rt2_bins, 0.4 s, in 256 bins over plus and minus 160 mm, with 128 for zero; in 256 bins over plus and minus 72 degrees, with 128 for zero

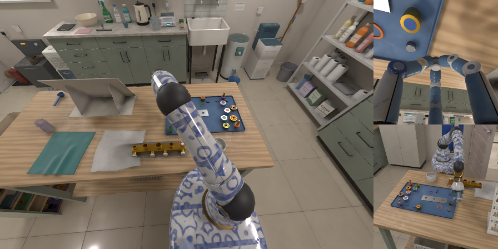R 656 254 964, 30 7 -95, 23 96 14, 10, tips 0 -12 146, 11 7 146, -12 7 146. Base. Head -4 54. Camera 13 146 1587, 59 -4 -81, -7 -100 0

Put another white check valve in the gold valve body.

0 52 167 134 129 128 120 255 128 128 128 128 128 128 128 128 128 128 128 128 128 128
